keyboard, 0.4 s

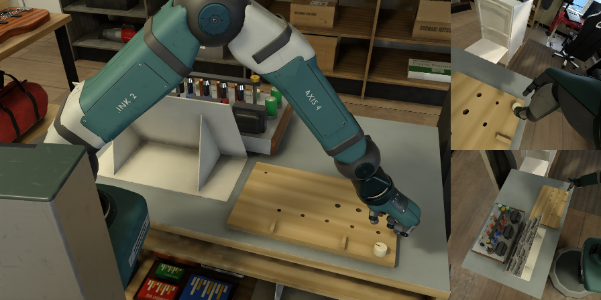R 311 661 638, -3 92 38, 89 20 -41, 18, tips 15 24 124, 15 71 125, 6 43 74. Base. Camera 767, -2 59 81, 100 3 0

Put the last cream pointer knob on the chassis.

> a1 f49 w1
